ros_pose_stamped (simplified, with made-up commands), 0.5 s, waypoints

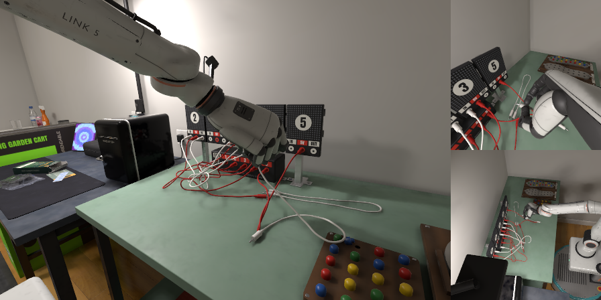R 608 -140 926, 55 19 -81, 22 -97 -9, 0, tips 24 53 154, 26 79 157, 9 64 89, -15 61 80, -31 59 72. Base. Camera 131 -386 1097, 77 58 -28, 59 -81 -6
pose: {position: {x: 0.6076, y: -0.1401, z: 0.9257}, orientation: {x: -0.948, y: -0.091, z: -0.296, w: 0.074}}
gripper: {position: 0.0000}
thumb: {thumb_x: 0.0245, thumb_y: 0.0529, thumb_z: 0.1542}
index: {index_x: 0.0260, index_y: 0.0785, index_z: 0.1566}
middle: {middle_x: 0.0092, middle_y: 0.0643, middle_z: 0.0892}
ring: {ring_x: -0.0147, ring_y: 0.0609, ring_z: 0.0796}
little: {little_x: -0.0314, little_y: 0.0593, little_z: 0.0721}
base: {forward: 0.0000, left: 0.0000, turn_left: 0.000}

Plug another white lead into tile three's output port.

pose: {position: {x: 0.6760, y: -0.1152, z: 0.9157}, orientation: {x: -0.959, y: 0.041, z: -0.247, w: 0.131}}
thumb: {thumb_x: 0.0254, thumb_y: 0.0603, thumb_z: 0.1507}
index: {index_x: 0.0270, index_y: 0.0712, index_z: 0.1526}
ring: {ring_x: -0.0146, ring_y: 0.0609, ring_z: 0.0801}
little: {little_x: -0.0307, little_y: 0.0593, little_z: 0.0720}
base: {forward: -0.0002, left: 0.0001, turn_left: 0.000}
